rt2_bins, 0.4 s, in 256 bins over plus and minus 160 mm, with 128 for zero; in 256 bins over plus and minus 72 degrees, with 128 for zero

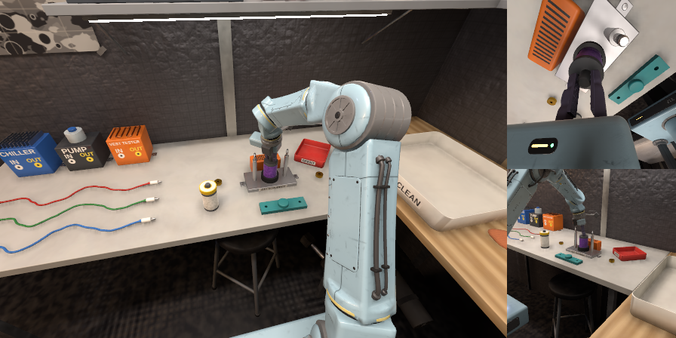R 623 -36 958, 19 -17 -97, -69 -73 -1, 17. Base. Head -12 40. Camera 23 166 1426, 75 -16 -64, -21 -98 0

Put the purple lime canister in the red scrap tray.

0 128 128 133 128 128 128 218 128 128 128 128 128
